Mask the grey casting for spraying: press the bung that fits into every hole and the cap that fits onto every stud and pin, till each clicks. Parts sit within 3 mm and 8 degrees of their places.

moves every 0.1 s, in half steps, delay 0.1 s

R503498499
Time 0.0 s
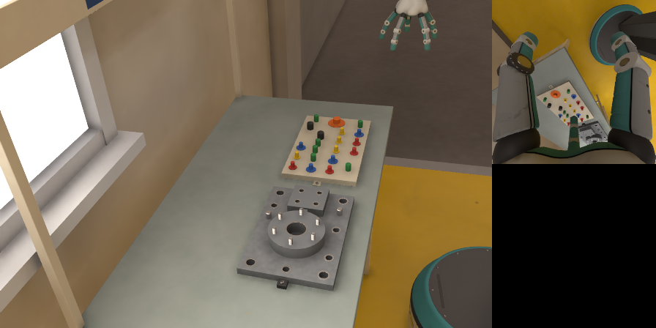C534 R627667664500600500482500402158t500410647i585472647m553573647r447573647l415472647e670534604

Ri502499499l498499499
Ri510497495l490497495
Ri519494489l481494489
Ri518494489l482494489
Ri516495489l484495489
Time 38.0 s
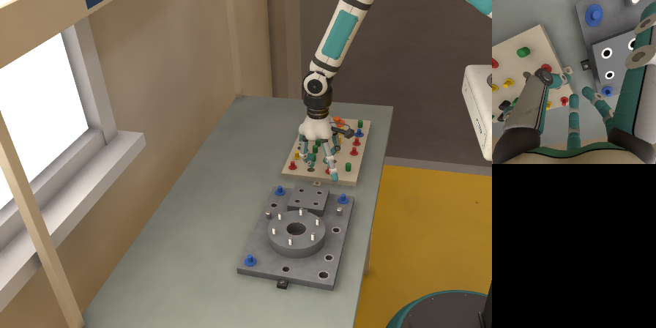C534 R541711561500600500400500503029t500477647i613464629m513518646r487518646l388463630e587558543

R561498592500500500500
R562498590
R560498589
R560500589
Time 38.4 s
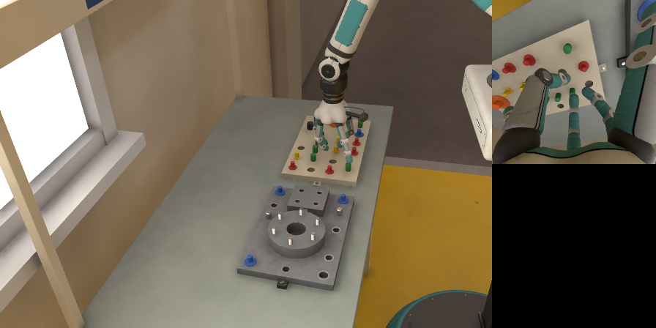C534 R554710581499600500400499503029t500477647i613464629m513518646r487518646l388463630e594557555

R560500589
R560498589
R560500589
R560504589
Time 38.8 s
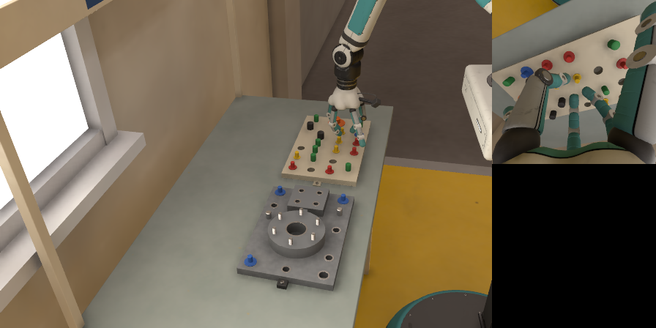C534 R567711601499600500400499503029t500477647i613464629m513518646r487518646l388463630e602558566

R558510585
R553516578
R542526560
R528530543
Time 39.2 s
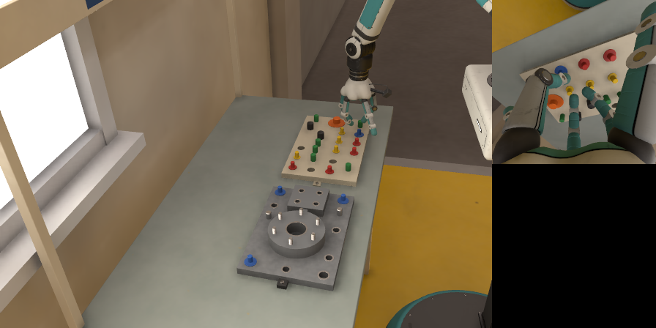C534 R578715617500600500400500503029t500477647i613464629m513518646r487518646l388463630e608563577

R517528523
R509522508
R504512500500500500500
hold
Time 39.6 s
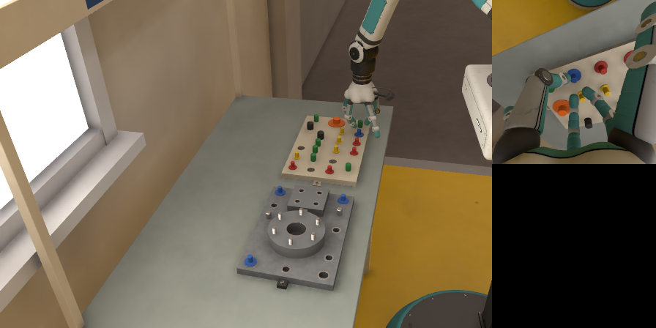C534 R580720621500600500400500503029t500477647i613464629m513518646r487518646l388463630e608568580

hold
hold
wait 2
R500498496
hold
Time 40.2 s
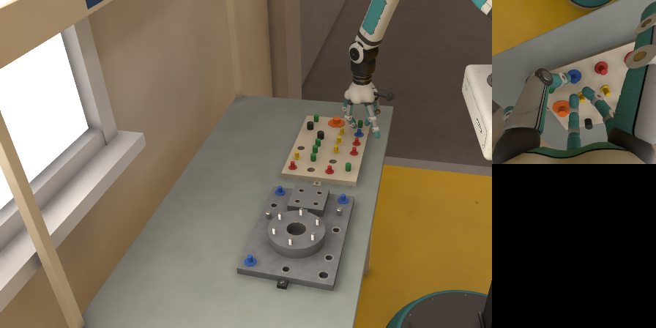C534 R580720621500600500400500503029t500477647i613464629m513518646r487518646l388463630e608568580

R500498496
hold
hold
R503512499t500502500m499499500r501499500
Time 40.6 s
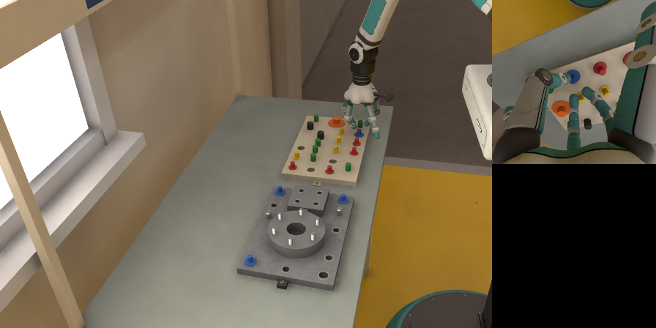C534 R580720620500600500400500503029t500477647i613464629m513518646r487518646l388463630e608568580

R503526499t500505500m497496500r503496500
R501528498t500505500
R500522500t500506500m497496500r503496500
R501516498t500505500m497496500r503496500
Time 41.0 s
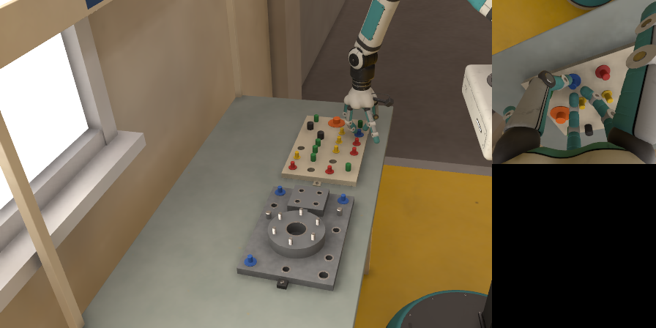C534 R580726621500600500400500503020t500483647i613464629m511515647r489515647l388463630e606572582

R504510497t500505500m497496500r503496500
Rt500506500m497496500r503496500
R501500498t500506500m497496500r503496500
Rt500501500m497496500r500499500
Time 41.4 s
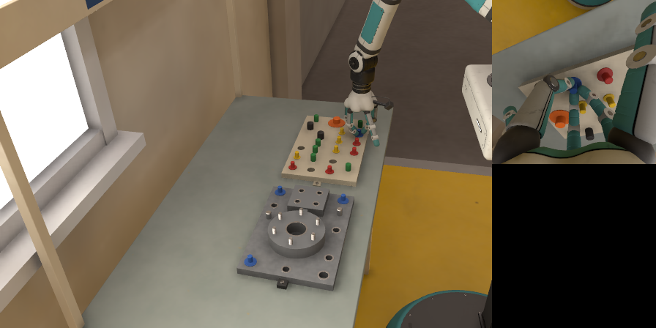C534 R580727621500600500400500503010t500488648i613464629m508510647r492512648l388463630e606573583

Rt500500499m496495500r500500499
Rt500506497i499500501m498498498r503496498
R503494499t500510495i496501504m497496496r505494496l502501502
R503488499i494502505l505502505
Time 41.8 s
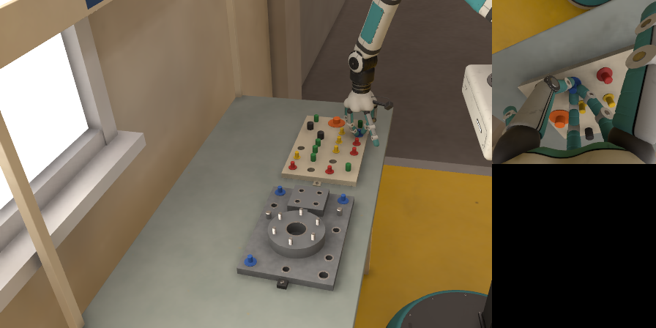C534 R580727621500600500400500503009t500489647i612464630m507510647r492511647l388463630e606573583

R501480498t500508496i494502505l507502506
R501470494i494502505l507502506
R497454480i494502505m496495497r503493497l505502504
R489440462i494502505l505502503
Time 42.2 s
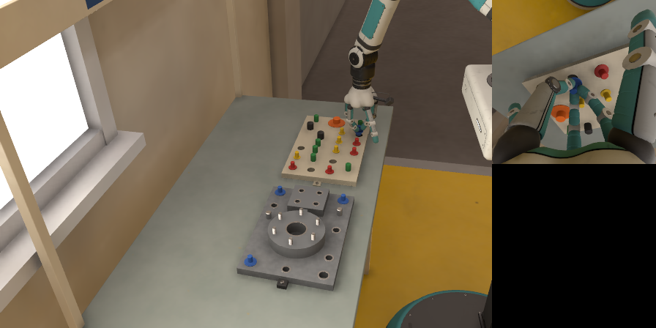C534 R580721619500600500400500503008t500489647i605466636m507510647r493511647l395466636e607568580

R480446434i494502504l503501502
R473462409i497501502m496494496r504493496l505501503
R470480398t500508496i498500501l507502504
R469490396t500509495i496501502r505492495
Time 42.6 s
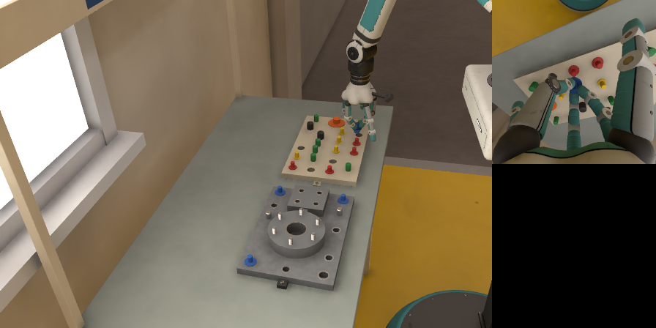C534 R574712601500600500400500503008t500489647i600468640m507509647r492511647l401468640e604558568

R469494396m496494496l506502504
R471496397i496502503l506502503
R471498397i495502502
R471500397
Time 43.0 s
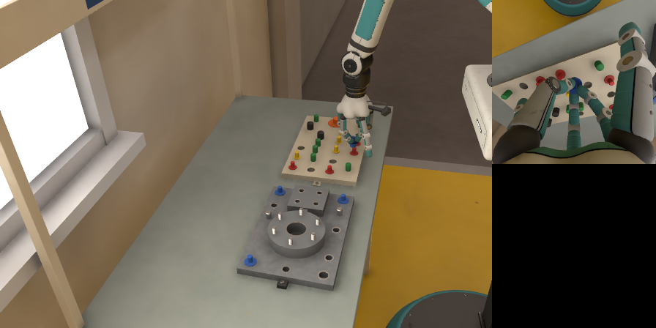C534 R567712579500600500400500503007t500489647i595469643m507509647r493511647l409470644e598554556

R469498396i498500501l502501501
R468498397i497501501
R470500398
R470500398
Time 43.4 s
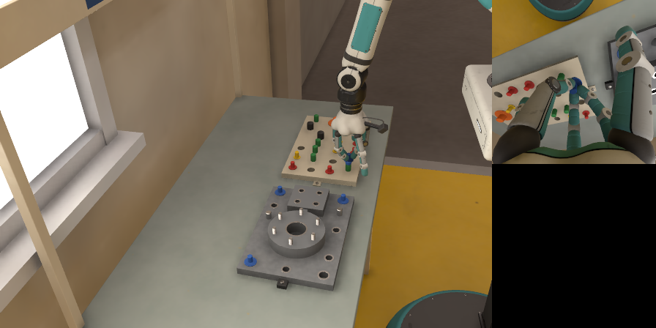C534 R560712556500600501400500503007t500489647i590471645m507509647r493511647l411471645e591553543

R471498397
R471498397
R470498398
R468498397
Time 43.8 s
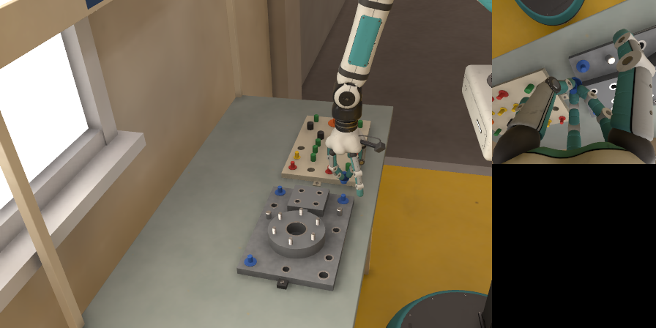C534 R553712533500600501400500503007t500489647i589471645m507509647r493511647l411471645e587553528

R468498397
R470500398
R470500398
R469498400
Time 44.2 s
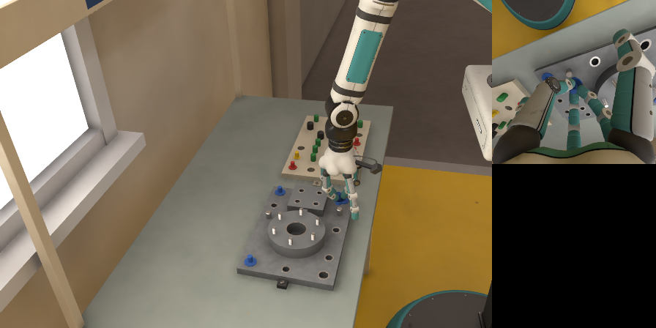C534 R546712510500600501400500503007t500489647i589471645m507509647r493511647l411471645e585555513

R469498400
R470498398
R470498398
R471500401
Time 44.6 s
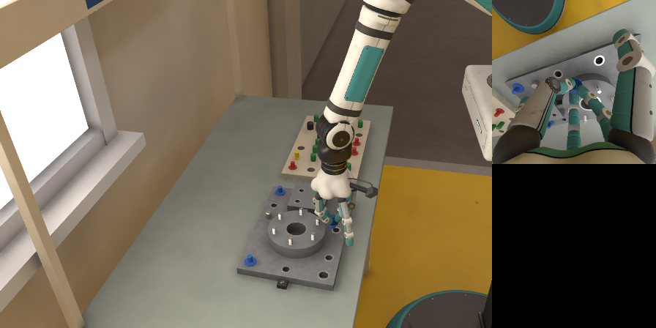C534 R539712488500600501400500503007t500489647i589471645m507509647r493511647l411471645e584558500

R471506404
R472512411
R477518427
R485524446
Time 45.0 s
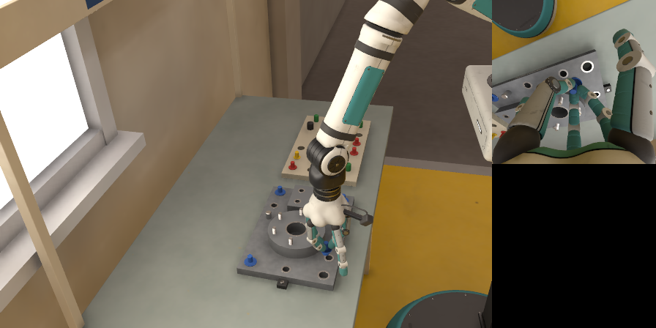C534 R532715468500600501400500503007t500489647i589471645m507509647r493511647l411471645e582565489

R493524468
R498520487
R501510498
hold
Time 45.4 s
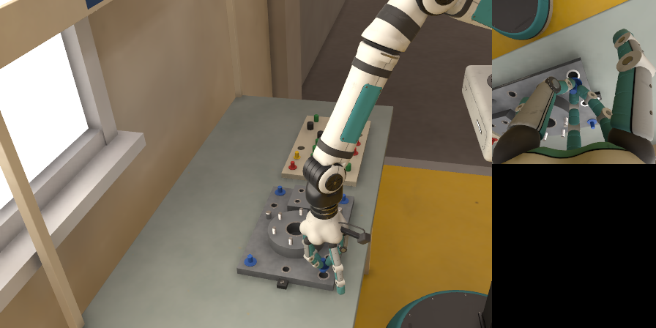C534 R531719464500600500400500503007t500489647i589471645m507509647r492511647l411471645e580570486

hold
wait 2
R503496504
R502496505
hold
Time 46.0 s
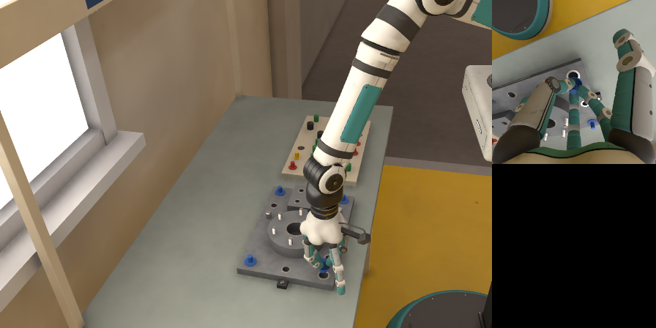C534 R531719464500600500400500503008t500489647i589471645m507509647r492511647l411471645e580570486

hold
hold
R502506501503500499500
R503516499505500498500
R504518500
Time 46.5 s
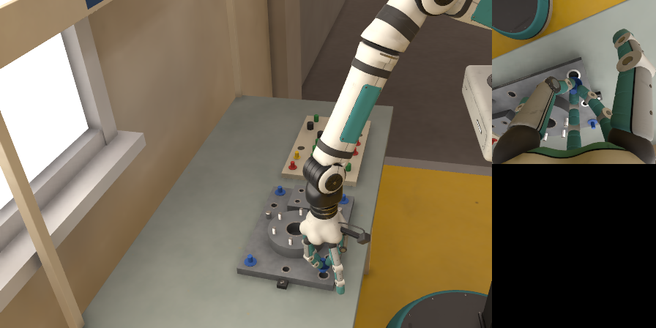C534 R531720464500600501400500503008t500489647i589471645m507510647r492511647l411471645e580571485

R503516502
R502510501500500500500
R502508501t499508496m495493495
R503506502
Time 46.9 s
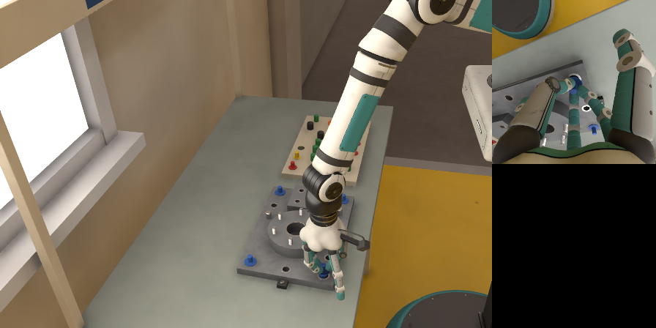C534 R531724464501600503400501503008t500489647i589471645m507510647r492511647l411471645e579574485

R503504502
hold
hold
R501506503t499511494i502499500m495492495r506490494l499499499
